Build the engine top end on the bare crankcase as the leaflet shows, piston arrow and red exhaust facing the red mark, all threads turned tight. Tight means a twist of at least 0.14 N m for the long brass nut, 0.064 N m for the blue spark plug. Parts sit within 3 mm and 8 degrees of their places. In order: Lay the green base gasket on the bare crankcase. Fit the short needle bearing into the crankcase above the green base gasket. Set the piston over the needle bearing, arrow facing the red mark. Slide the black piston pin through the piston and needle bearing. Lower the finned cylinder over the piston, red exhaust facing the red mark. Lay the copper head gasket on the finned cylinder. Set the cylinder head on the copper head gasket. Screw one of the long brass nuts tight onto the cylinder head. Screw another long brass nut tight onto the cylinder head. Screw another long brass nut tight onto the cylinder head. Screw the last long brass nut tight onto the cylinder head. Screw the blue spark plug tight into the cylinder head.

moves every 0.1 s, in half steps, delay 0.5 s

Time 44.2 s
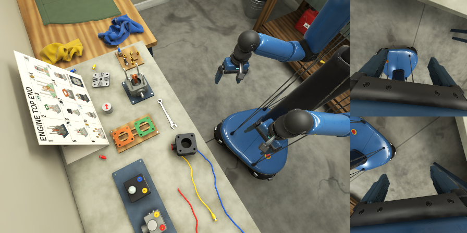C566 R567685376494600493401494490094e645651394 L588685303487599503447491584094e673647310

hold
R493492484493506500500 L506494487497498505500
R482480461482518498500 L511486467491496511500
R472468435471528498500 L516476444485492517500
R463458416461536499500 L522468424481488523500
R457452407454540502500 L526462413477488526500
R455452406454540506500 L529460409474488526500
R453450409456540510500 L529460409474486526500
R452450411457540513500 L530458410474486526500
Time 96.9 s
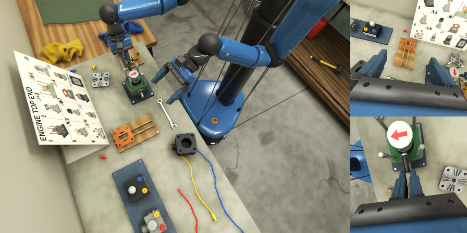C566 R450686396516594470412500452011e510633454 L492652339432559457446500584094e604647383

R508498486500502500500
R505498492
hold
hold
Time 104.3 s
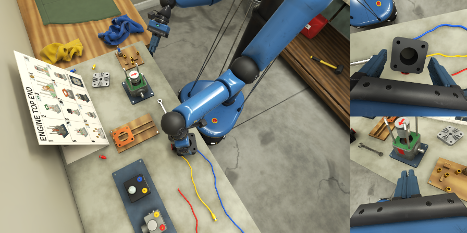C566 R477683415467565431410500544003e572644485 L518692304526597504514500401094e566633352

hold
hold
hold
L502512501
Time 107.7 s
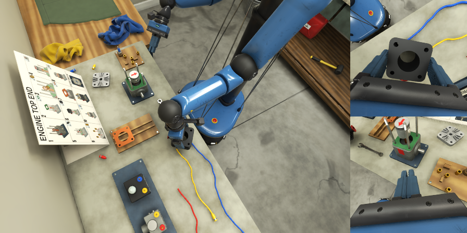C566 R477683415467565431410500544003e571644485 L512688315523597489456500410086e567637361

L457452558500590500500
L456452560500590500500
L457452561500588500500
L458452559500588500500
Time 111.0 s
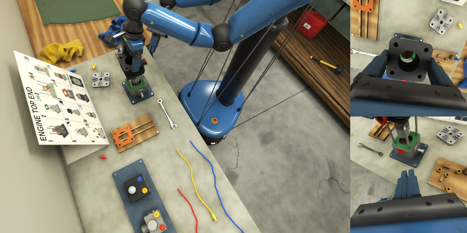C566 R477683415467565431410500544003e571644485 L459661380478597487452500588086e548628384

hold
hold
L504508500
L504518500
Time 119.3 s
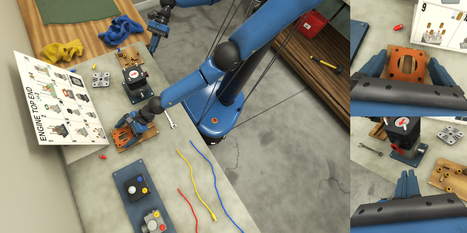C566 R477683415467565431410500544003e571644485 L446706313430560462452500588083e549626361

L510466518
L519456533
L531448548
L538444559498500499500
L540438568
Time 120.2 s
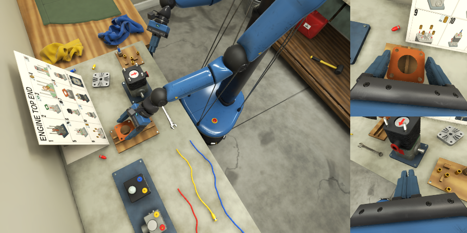C566 R477683415467565431410500544003e571644485 L453694324430561462452501588080e567639371

L540436568
L533446556
L524460541
L511480521
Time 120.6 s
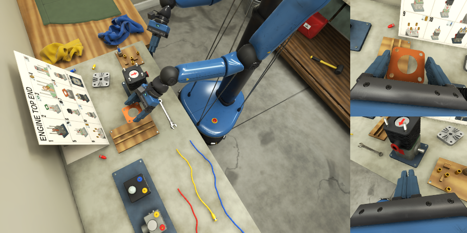C566 R477683415467565431410500544003e571644485 L461681338430561462452501588080e582644378

L501494506
hold
hold
L489500517
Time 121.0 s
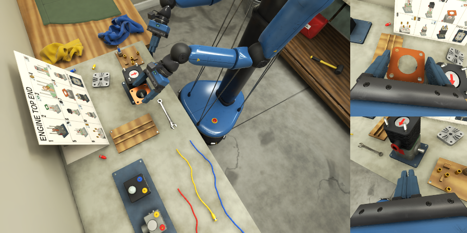C566 R477683415467564431410500544003e571644485 L471668353430561462452501588080e590646381

L479500537
L469502556
L462504568
L459504573502500501500
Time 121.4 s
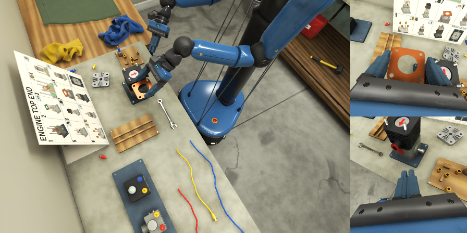C566 R477683415467565431410500544003e571644485 L471668353430561461452501588080e591646382

L462504573
L467504560
L478502543
L489504521
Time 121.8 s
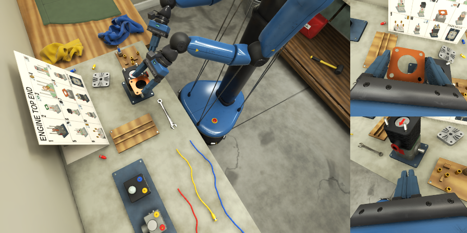C566 R477683415467565431410500544003e571644485 L466668363430560461452501588080e584645383

L499510506
L500510500
L500508500
L500508500
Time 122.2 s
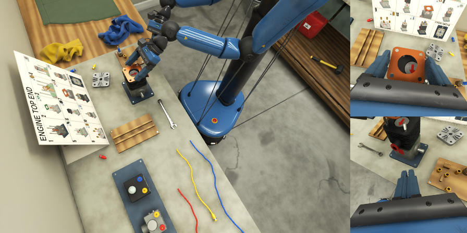C566 R477683415467565431410500544003e571644485 L458669377430560461452500588080e577643387

L500508500
hold
hold
hold
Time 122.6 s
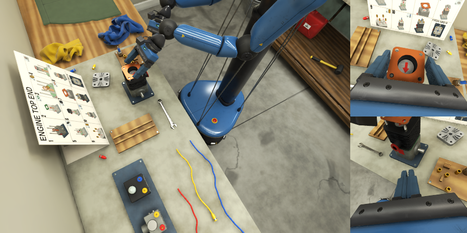C566 R477683415467565431410500544003e571644485 L457671379430560462452500588080e576643387

L500506500
L502514501
L502514501
L500510500
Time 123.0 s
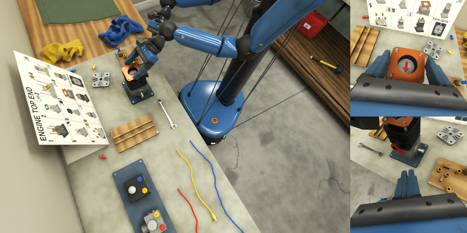C566 R477683415467565431410500544003e571644485 L457673379430560462452500588080e576643387

L500506500
hold
hold
L500498500500500500514
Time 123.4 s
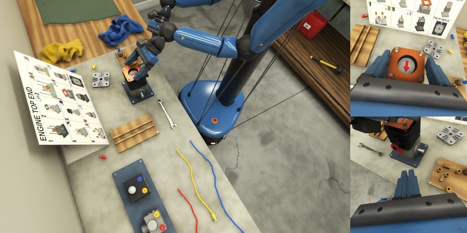C566 R477683415467565431410500544003e571644485 L457675379430560462452500588080e577643387

hold
hold
hold
hold
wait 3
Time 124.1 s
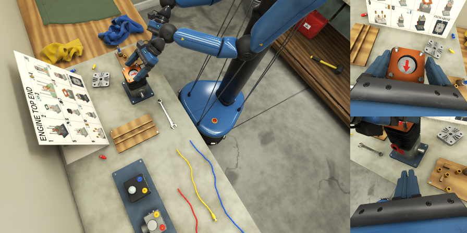C566 R477683415467565431410500544003e571644485 L457676379430560462452500588080e577643387

L516480505
L528462504
L540456471500498500500
L547458433501494498500
L548464412502492497500
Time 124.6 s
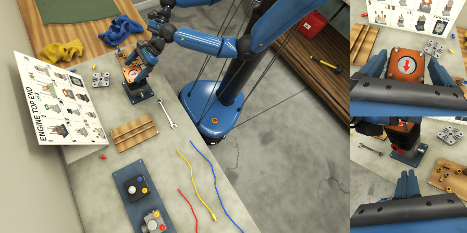C566 R477683415467565431410500544003e571644485 L457675379430560462452500588094e577643387

L545466406501492498500
L545466406501492498500
L547464407500492496500
L546464408500492496500
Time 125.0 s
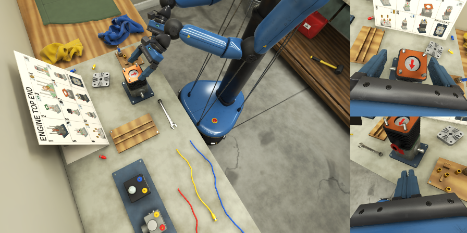C566 R477683416467564431410500544003e571644485 L466666370432561460450500586094e584645385

L544466412501492498500
L538472425501494498500
L529480443
L515488469498496499500
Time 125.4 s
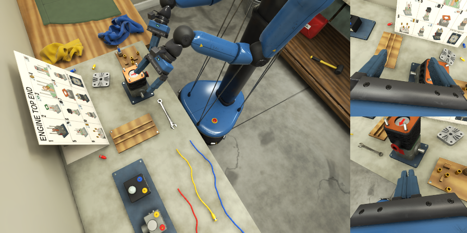C566 R477683415467564431410500544003e571644485 L477658349435563457445500584094e590646382

hold
hold
L499500502500500500500
L500500500
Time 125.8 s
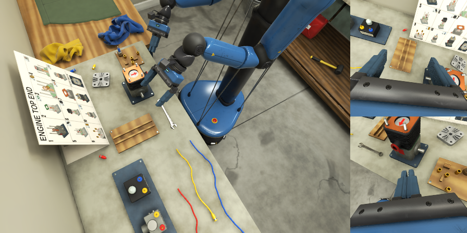C566 R477683415467564431410500544003e571644485 L484653334437564456442500582094e592646379

hold
B500500499
B501500491
B504501477
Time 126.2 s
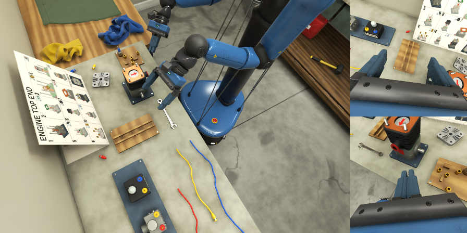C566 R477683416467564431410500544003e571644485 L484652334438564455441500581094e592646379

B507501462
B509501449
B511501439
B512501433
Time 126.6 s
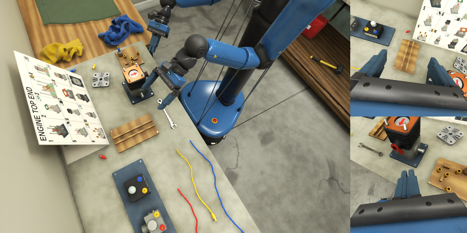C566 R477683416466565432410500545003e572644485 L483652334437564456442500582094e591646379

B512501431
B510501435
B509502442
B508501453
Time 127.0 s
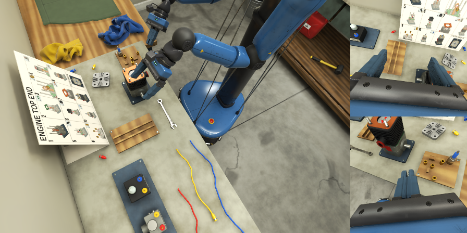C566 R472683432456565437418500557003e576644486 L466652350432564465455500589094e579646378

B506501466
B503500482
hold
hold
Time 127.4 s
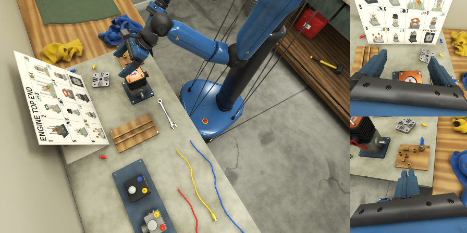C566 R469683454445565447431500572003e581644486 L446652375426564479474500596094e563646380

hold
hold
hold
hold
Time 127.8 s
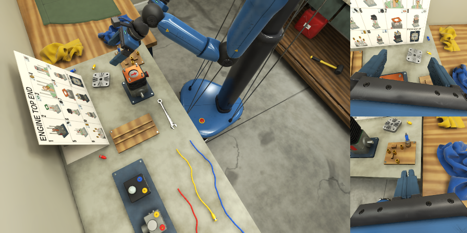C566 R468683462441565451436500577003e583644486 L441652384425564485480500598094e558646382

L495516516
L491534532501502498500
L489550547499504497500
L484562559500504496500
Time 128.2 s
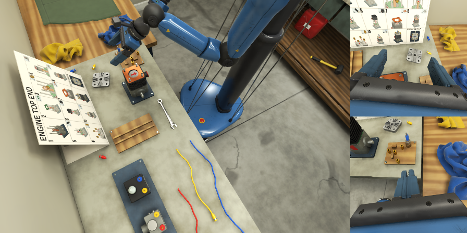C566 R469683461441564451436500577003e583644486 L441652384425564485480500598094e558646382

L479568564502504497500
L473566566502504497500
L459558562500504496500
L443548554500504496500
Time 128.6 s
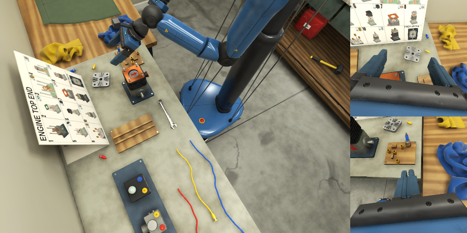C566 R469683461441565451436500577003e583644486 L439661392426565486482501598094e557646382

L429540531502504497500
L424536504502504497500
L440548474500504496500
L461564452500506496500
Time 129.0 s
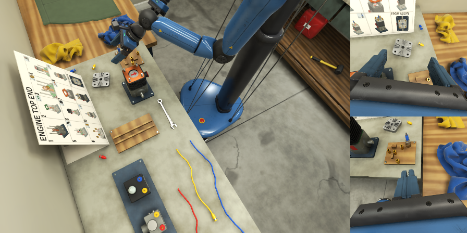C566 R469683461441565451436500577003e583644486 L431675406427568488484501599094e550645386

L478572441502506497500
L485570441502504497500
L491558450
L492540464
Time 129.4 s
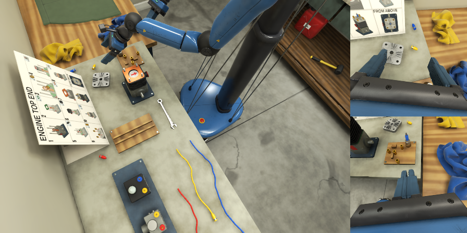C566 R469683462441565451436500577003e583644486 L417686405429570490487501599094e536640390

L496522481500502500500
hold
hold
hold
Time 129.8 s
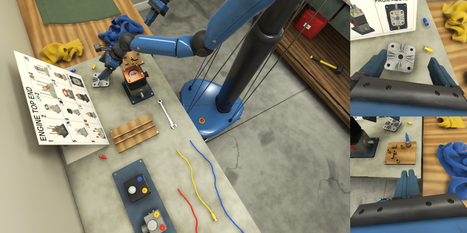C566 R469683461441565451436500577003e583644486 L413700394430572493490500599094e531638386

hold
hold
L493514500
L485526498
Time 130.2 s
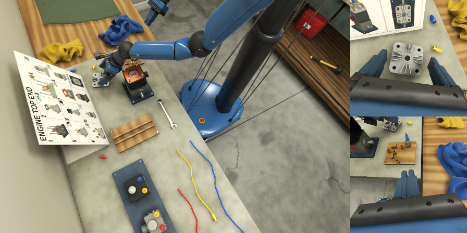C566 R469683462441565451436500577003e583644486 L413701392430572494491500600094e530637385

L482526498498500499500
L485524498
L487520499
L489516498
L496510500
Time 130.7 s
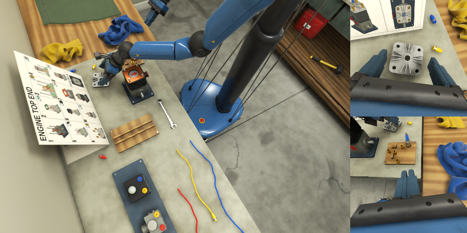C566 R469683461441564451436500577003e583644486 L412704392430572494491500600094e527636386

hold
hold
L500498500
L500498500500500500485
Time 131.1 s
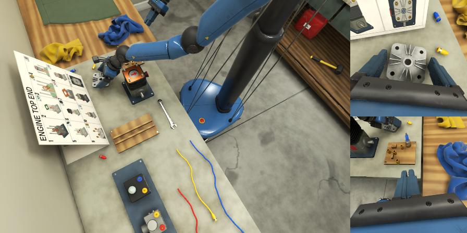C566 R469683461441565451436500577003e583644486 L408709392431572493491501600094e520632386

hold
L500500500
hold
hold
hold
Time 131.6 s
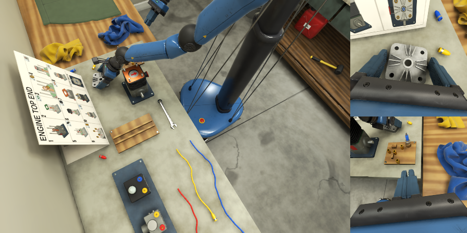C566 R469683461441565451436500577003e583644486 L408709392431572493491501600094e520631386

L506476506500498500500
L512448515500494500500
L521424530500486500500
L536412537500480500500
L553410533502478501500
